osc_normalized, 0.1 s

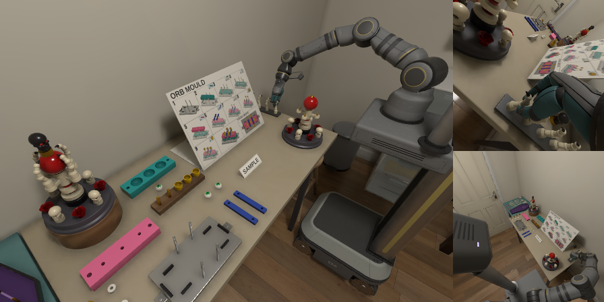R 549 102 857, 0 0 -100, -5 100 0, 5, tips 13 26 104, 13 51 105, 6 36 63. Base. Camera 83 1041 1400, 49 -59 -64, -77 -64 0

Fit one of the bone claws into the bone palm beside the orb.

[0.000, 0.000, 0.000, 0.000, 0.000, 0.000, 1.00, 0.000, 0.007, 0.000, 0.001, -0.008, 0.000, 0.000, 0.000, 0.000, 0.000, 0.000, 0.000]
